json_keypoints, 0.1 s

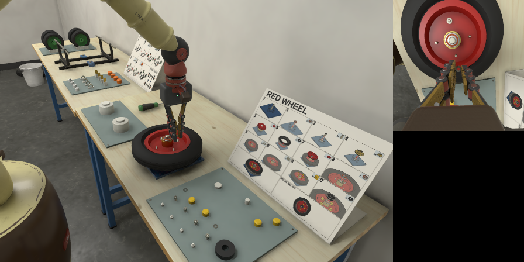R 558 209 125, 0 -1 -100, 96 27 0, 12. Base. Camera 461 -579 612, 18 84 -52, 98 -19 3
{"arm": {"points": [557.3, 210.1, 245.3, 541.9, 204.8, 125.3, 573.2, 213.5, 125.3]}, "base": [0.0, 0.0, 0.000]}

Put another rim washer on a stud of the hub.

{"arm": {"points": [566.7, 253.2, 240.0, 552.6, 247.6, 120.0, 580.6, 258.4, 120.0]}, "base": [-0.1, 0.2, 0.000]}
